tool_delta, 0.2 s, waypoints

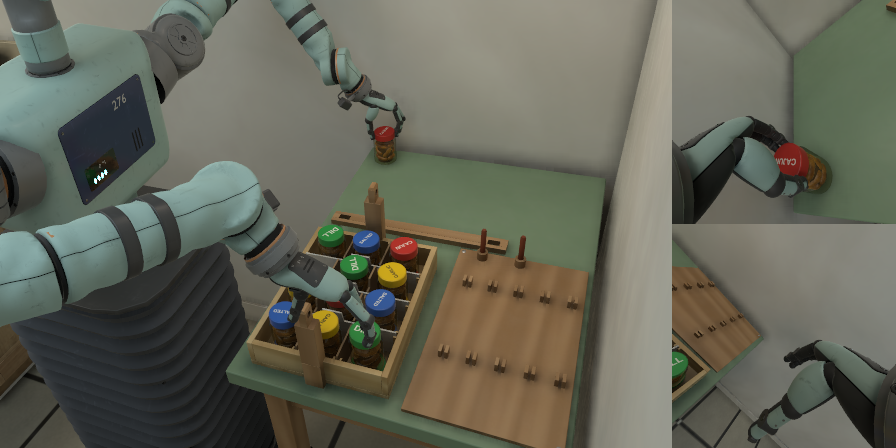R -58 555 505, -1 100 0, 93 1 -37, 81, tips 13 -10 103, 18 89 104, 3 90 105. L 48 729 1252, 0 100 0, -99 0 -16, 41, tips 13 -12 104, 18 -65 105, 3 -66 105. Base. Camera 1624, -6 62 78, 100 9 0

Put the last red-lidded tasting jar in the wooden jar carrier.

R500500500500500500500 L506503476501500503485t501482497i500512498m501507499 B500500500
